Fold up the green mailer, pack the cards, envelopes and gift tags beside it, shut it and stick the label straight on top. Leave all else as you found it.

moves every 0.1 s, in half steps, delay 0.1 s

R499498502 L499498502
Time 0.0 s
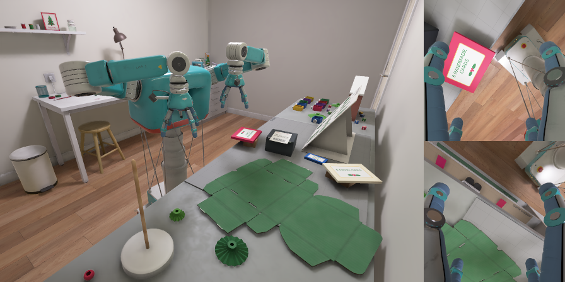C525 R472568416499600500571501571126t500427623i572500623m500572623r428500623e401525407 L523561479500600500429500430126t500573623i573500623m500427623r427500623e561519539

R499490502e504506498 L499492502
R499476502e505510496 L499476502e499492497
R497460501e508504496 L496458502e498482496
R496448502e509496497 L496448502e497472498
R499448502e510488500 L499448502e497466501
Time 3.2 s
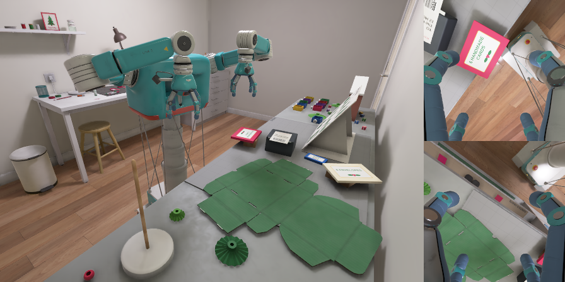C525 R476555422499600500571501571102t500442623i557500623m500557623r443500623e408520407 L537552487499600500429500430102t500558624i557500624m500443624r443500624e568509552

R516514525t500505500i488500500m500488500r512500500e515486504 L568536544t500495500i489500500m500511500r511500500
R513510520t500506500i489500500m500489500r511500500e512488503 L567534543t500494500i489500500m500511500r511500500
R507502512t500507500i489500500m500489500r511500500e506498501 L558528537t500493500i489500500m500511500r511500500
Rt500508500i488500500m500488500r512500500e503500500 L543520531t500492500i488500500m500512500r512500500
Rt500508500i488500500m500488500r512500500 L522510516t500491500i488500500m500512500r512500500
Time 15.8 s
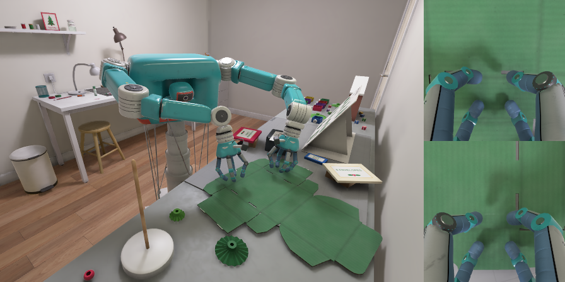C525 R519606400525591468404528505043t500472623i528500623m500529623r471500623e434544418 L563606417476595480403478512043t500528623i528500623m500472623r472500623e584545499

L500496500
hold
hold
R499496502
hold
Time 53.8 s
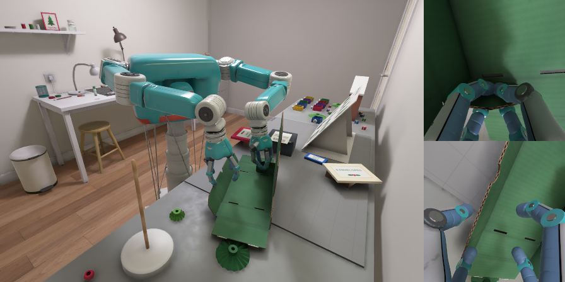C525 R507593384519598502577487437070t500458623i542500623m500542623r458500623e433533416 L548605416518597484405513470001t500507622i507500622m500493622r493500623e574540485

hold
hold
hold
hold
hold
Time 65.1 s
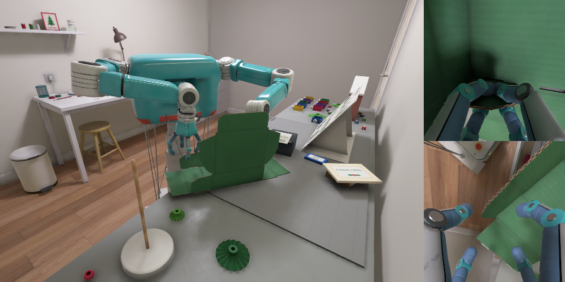C525 R473592420491599504534507406070t500458623i542500623m500541623r458500623e408525406 L541605416503597475408512537001t500507622i507500622m500493622r493500623e577537488

R500550496e504522500
R504560486
R506552478499500497500 L502512504
R502532476489500487500
R499510474481500480500
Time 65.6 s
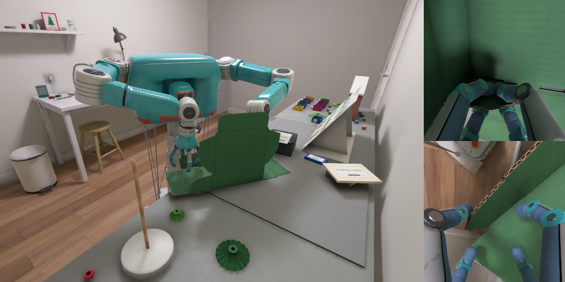C525 R474605416495600501534503406070t500458623i542500623m500542623r458500623e408531406 L541605416503597476408512537001t500507622i507500622m500493622r493500623e577537488

R506496462486500485500
R517492450495500493500
R529490450
R536490458500500496500
R545490482503500490500
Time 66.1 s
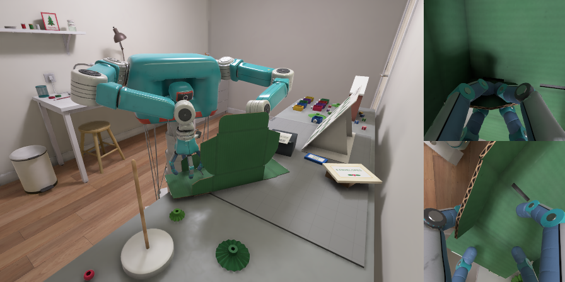C525 R479604405503600496534495406070t500458623i542500623m500542623r458500623e408531406 L541605416503597476408512537001t500507622i507500622m500493622r493500623e577537488

R554492503505500484500t500501500
R556496519506500482500
R555498520504500481500
R556500523504500481500
R555498520506500482500
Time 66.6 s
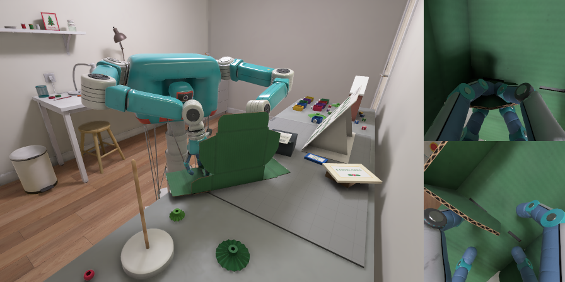C525 R494603408518598500533494406069t500459623i542500623m500542623r458500623e413535407 L541605416503597476408512537001t500507622i507500622m500493622r493500623e577537488

R555498520506498482500
R552498518506500482500
R532500512503500488500
R509496505t500499500
R491478499
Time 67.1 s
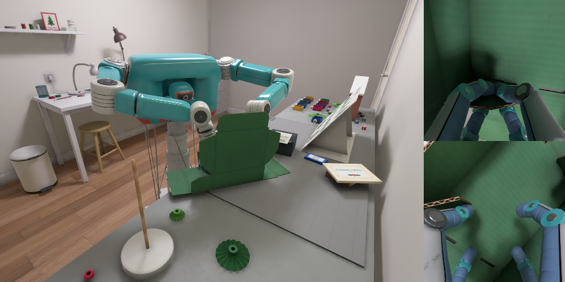C525 R504603412530595504533493406069t500459623i542500623m500542623r458500623e417538409 L541605416503597476408512537001t500507622i507500622m500493622r493500623e577537488

R481460496
R477454496
R476454493499500502500t500499500
R474468478490502510500
R466486459479504520500
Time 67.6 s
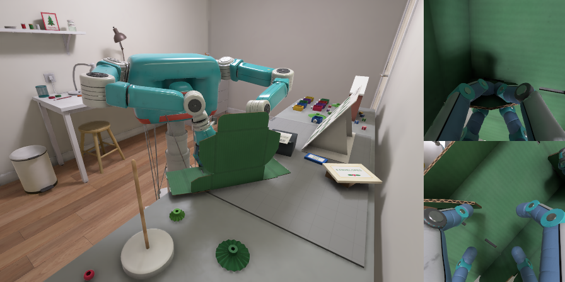C525 R498593409527596500533491406070t500458623i542500623m500542623r458500623e412531407 L541605416503597476408512537001t500507622i507500622m500493622r493500623e577537488

R453494438473504526500
R443496426473504526500
R443512426479502520500
R452532435486502513500
R470550460
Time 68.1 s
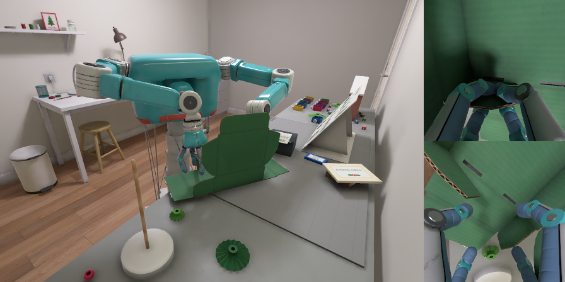C525 R484596391508598480533478408070t500458623i542500623m500542623r458500623e410527406 L542605416503597476408512537001t500507622i507500622m500493622r493500623e577537488

R489554491
R496536528
R497520558
R512516567507498500500m500492500
R530508561510496494500m500493500
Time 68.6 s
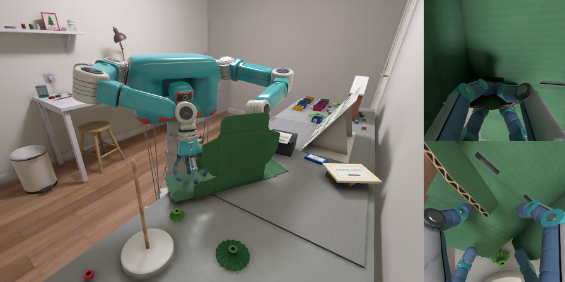C525 R483604398509597479533477408073t500458623i542500623m500544623r458500623e409531406 L542605416503597476408512537001t500507622i507500622m500493622r493500623e577537488

R543496546514496487500m500497500
R551494532516498484500
R559496522517498482500 L501512503503500502500
R562496520517496482500m500501500
R562498517515496481500
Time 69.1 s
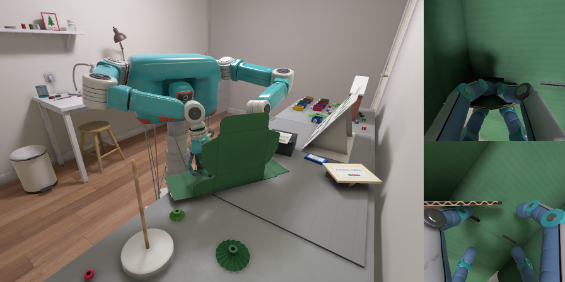C525 R497603407523597493533486407070t500458623i542500623m500541623r458500623e415535408 L542605416503597476408512537001t500507622i507500622m500493622r493500623e577537488

R558498515514498483500
R536498509509500489500t500501500
R511494504503500495500
R490478501 L502512504501498505500
R480462502 L504510505500498512500
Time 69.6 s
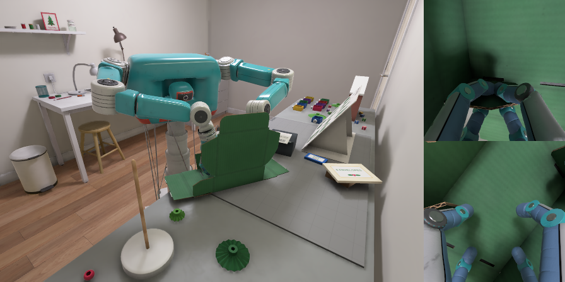C525 R505602409531595500533490406069t500459623i542500623m500542623r458500623e417538409 L542605416502597475408512537001t500507622i507500622m500493622r493500623e578537489

R476452502t500499500 L504510505499498513500
R474452501 L506510506499498513500
R467460493495498497500
R458468480487496495500 L504510505501498505500
R439470470483494493500
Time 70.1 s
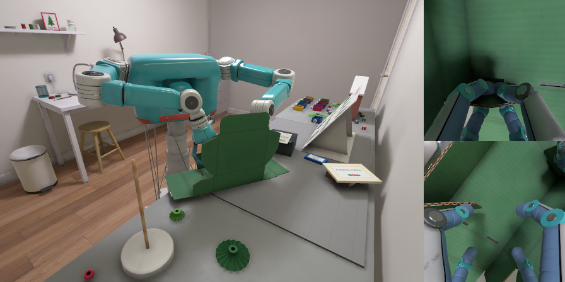C525 R496591407533594496533484407070t500459623i542500623m500542623r458500623e407531406 L542605416496596473408507538001t500507623i507500622m500493622r493500623e579538491

R423472465483494493500e414470490
R414480469485496494500e406476494
R411488474485496494500
R409496478483494493500
R409498478483494493500
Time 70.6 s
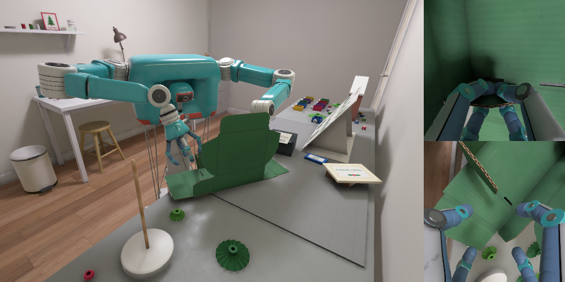C525 R474586399540590484536468412070t500459623i542500623m500542623r458500623e381526405 L542605416496596473408507538001t500507623i507500622m500493622r493500623e580538491

R411508479484496495500 Li461501454r539501458
R418516478486496496500
R448532486
R478542494
R496530500
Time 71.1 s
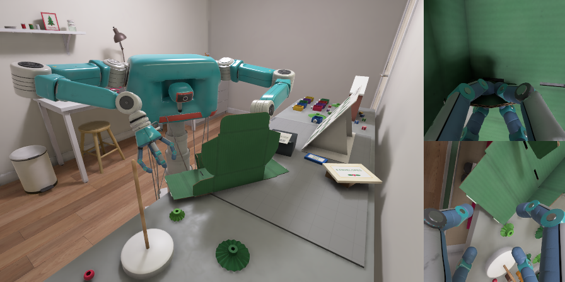C525 R457593395544587477538459417070t500459623i542500623m500542623r458500623e363528409 L542605416496596473408507538001t500507623i507500622m500493622r493500623e580538491

R500510500
hold
hold
R523490492503504511500
R547482486504508521500
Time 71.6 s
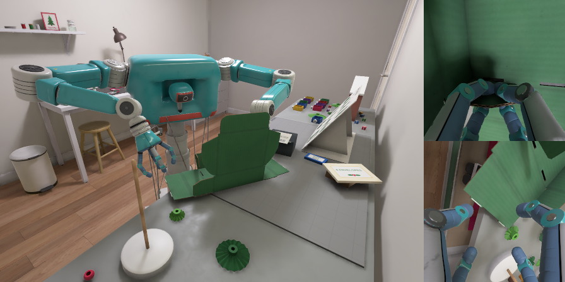C525 R458594394541588477538461416070t500459623i542500623m500542623r458500623e366528408 L542605416496596473408507538001t500507623i507500622m500493622r493500623e580538491

R571476481504508525500
R583476476506508526500
R590484471505510528500
R589498470503510527500
R571526476502506520500
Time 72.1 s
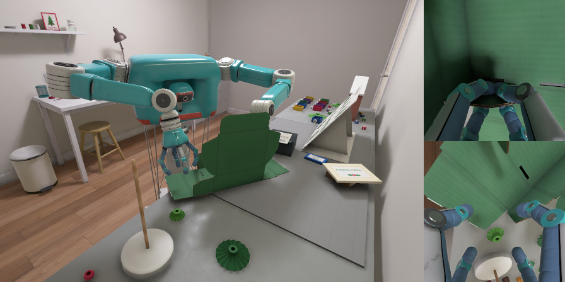C525 R479591387516596479539474412070t500459623i542500623m500542623r458500623e400526405 L542605416496596473408507538001t500507623i507500622m500493622r493500623e580538491

R549550482501504514500
R525560489
R507552500499502502500
R491530527
R488508553
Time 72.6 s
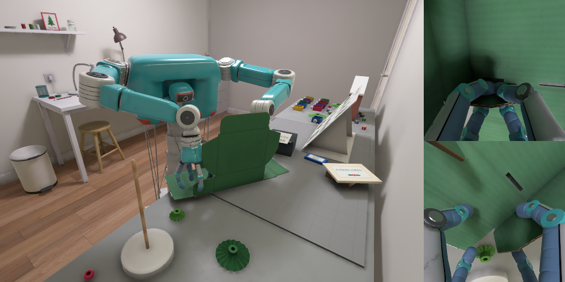C525 R485603387509597479538478410070t500459623i542500623m500542623r458500623e411533406 L542605416496596473408507538001t500507623i507500622m500493622r493500623e580538491

R501498563503500495500e492490498
R519496559507498492500m500499500
R538496550513498489500
R551496539516498484500
R559496529517496482500m500498500
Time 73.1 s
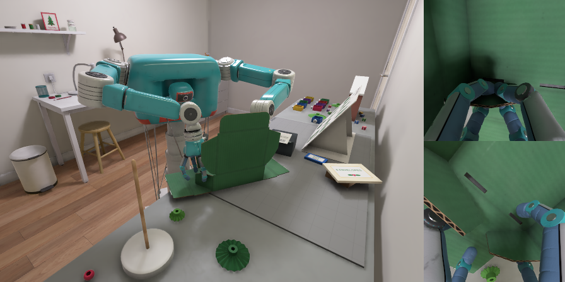C525 R491603401517598487537482409069t500459623i542500623m500541623r458500623e412534407 L542605416496596473408507538001t500507623i507500622m500493622r493500623e580538491

R563498523517496482500
R566498522519496483500
R560498521516496484500 Lt500470474i461501454r539501459
R536498514510498490500m500501500 Li461501454r539501459
R511494504 Li461501454r539501459
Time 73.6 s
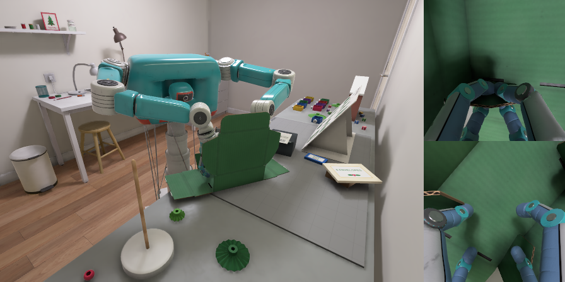C525 R506603407531595502538490408068t500459623i542500623m500540623r458500623e418539409 L542605416496596473408507538001t500507623i507500622m500493622r493500623e580538491

R491478499m500502500 Li461501453r539501458
R479462500 Li461501453r539501458
R474454501 Li461501454r539501459
R474452501498500499500m500502500 Li461501454r539501459
R469458489493498496500 Li461501454r539501459
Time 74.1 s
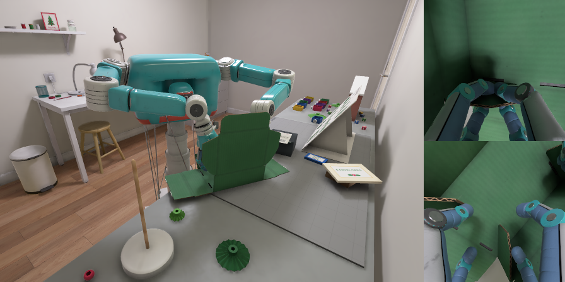C525 R501594407531595502538489408070t500459623i542500623m500542623r458500623e413534407 L542605416496596473408507537001t500507623i507500622m500493622r493500623e580538491

R458466476488496493500m500501500 Li461501454r539501459
R441472466486494492500m500499500 Li461501454r539501459
R425474462483494493500 Li461501454r539501459
R417480464483494493500 Li461501454m500539458r539501459
R412488468484496491500 Li461501454r539502459
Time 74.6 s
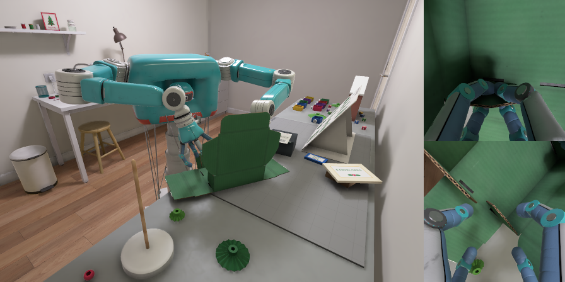C525 R485587398538592491541474412070t500459623i542500623m500542623r458500623e393529404 L542605416496596473408507537001t500507623i507500622m500493622r493500623e580538491

R411496470486496492500 Li461501454r539502459
R410498471485496494500 Li461501454r539502459
R412506472485496494500 Li461501454r539502459
R420516475487496495500 Li461501454r539502459
R447532483492496498500 Li461501454r539502459
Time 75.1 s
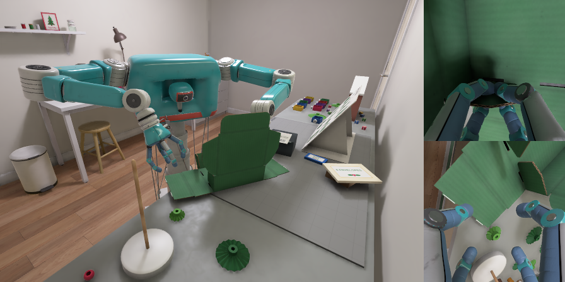C525 R461588390545587480542460418070t500459623i542500623m500541623r458500623e367529408 L542605416496596473408507537001t500507623i507500622m500493622r493500623e580538491

R479542492 Li461501454r539502459
R497530498500500500500 Li461501454r539502459
Li461501454r539502459
Li461501454r539502459
Li461501454r539502459
R500502500 L501508503503498502500i461501454r539502459
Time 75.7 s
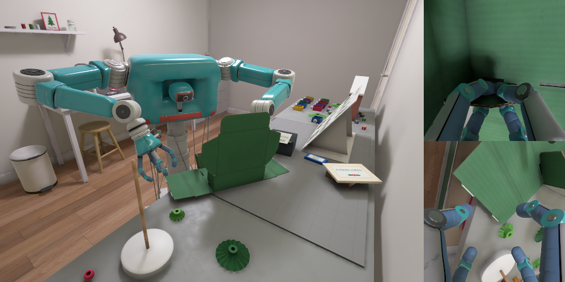C525 R459594389545587480542459419070t500459623i542500623m500541623r458500623e364532409 L542605416496596473408507537001t500507623i507500622m500493622r493500623e580538491

R500520500 L498500499513494498500i461501454r539502459
R500538500 L498490496520492493500i461501454r539502459
R499546502 L497490498516494496500i461501454r539502459
R499546502 L497496501505496499500i461501454r539502459
R501544503e510522499 L499508506494496499500i461501453r539502459
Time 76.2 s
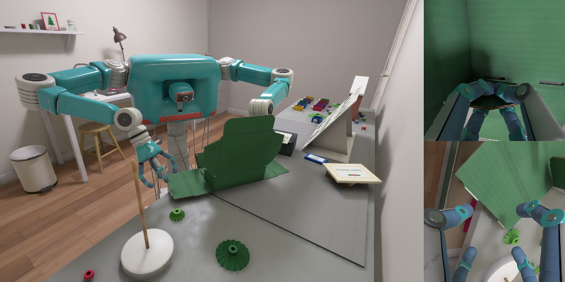C525 R458603389545587480542459419070t500459623i542500623m500541623r458500623e365537409 L542603415501599484407507535000t500507622i507500622m500493622r493500623e575536486

R507542504 L496520507486496496500i461501453r539502459
R520526509 L497518505i461501453r539502459
R533510515 L501514503i461501454r539502459
R525500510 Li461501454r539502459
R511498504 Li461501454r539502459
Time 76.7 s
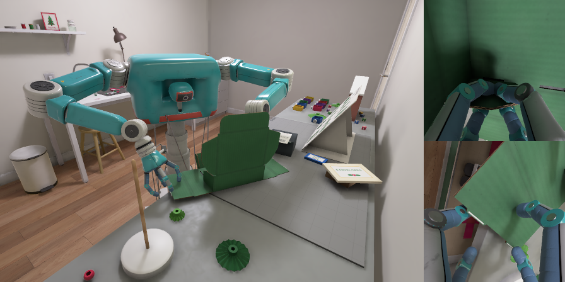C525 R463610391545587480542459419070t500458623i542500623m500541623r458500623e371541408 L541605416504597477406512533001t500507622i507500622m500493622r493500623e577537488

Li461501454r539502459
Li461501454r539502459
Li461501454r539502459
R500498500 Li461501454r539502459
R499488502501502498500 Li461501454r539502459
R496468502503502495500 Li461501454r539502459
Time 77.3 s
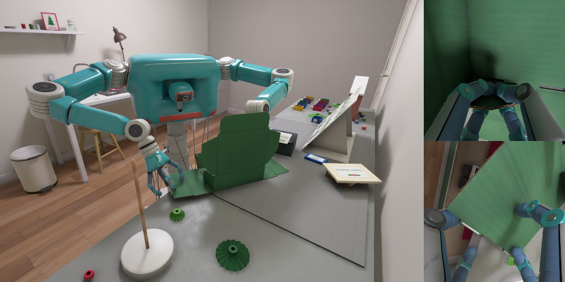C525 R464609392546587480542459419070t500458623i542500623m500541623r458500623e370541408 L541605416504597476406512533001t500507622i507500622m500493622r493500623e577537488

R496450502505504491500t500495500i503500500m500504500r496500500 Li461501454r539502459
R497444501505506491500 Li461502454r539502459
R503446499503514490500t500490500i508500500m500509500r492500500 Li461502453r539502459
R512448500504524486500t500489500i509500500m500509500r491500500 Li461502453r539502459
R515454502509536477500t500489500 Li461502453r539502459
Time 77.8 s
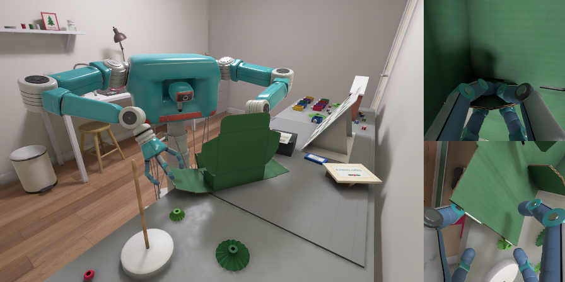C525 R464596392552582477529458414086t500449623i548500623m500548623r452500623e366536409 L541605416504597477406512533001t500507622i507500622m500493622r493500623e577537488

R512460503519548467500 Li461502453r539502459
R512466507529554461500m500502500 Li461502453r539502459
R517472514537554459500t500499500 Li461502453r539502459
R521484519544552463500t500501500 Li461502453r539502459
R524498518556548470500t500502500 Li461502453r539502459
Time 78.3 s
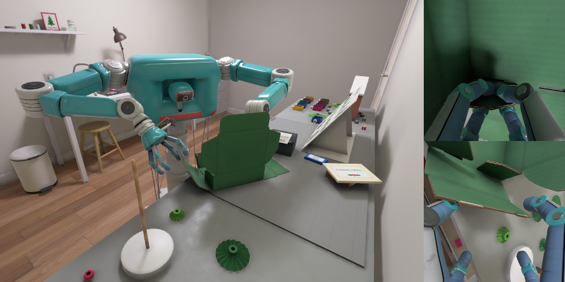C525 R468588395564571471475484404097t500442623i552500623m500552623r447500623e362544411 L541605416504597477406512533001t500507622i507500622m500493622r493500623e577537488

R529508521567546481500t500503500 Li461502453r539502459
R533514526573548494500t500503500 Li461502453r539502459
R534516533574550508500t500502500e557514485 Li461502453r539502459
R532512541569552517500t500502500e567506483 Li461502453r539502459
R529506542555550520500e566502485 Li461502453r539502459
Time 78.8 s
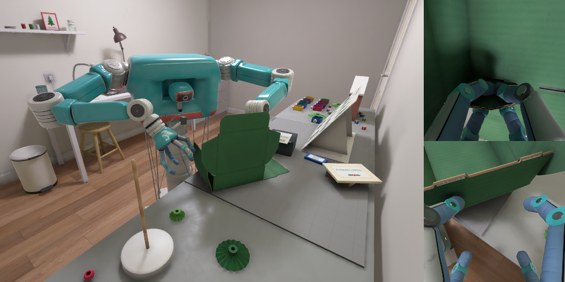C525 R476591403557582492435538435092t500447623i552500623m500552623r447500623e373550409 L541605416504597476406512533001t500507622i507500622m500493622r493500623e577537488

R522502534537542519500 Li461502453r539502459
R519498527522536517500 Li461502453r539502459
R519496527516534516500t500498500 Li461502453r539502459
R523498532516544521500 Li461502453m499539457r539502459
R529500542517558526500t500495500 Li461502453r539502459
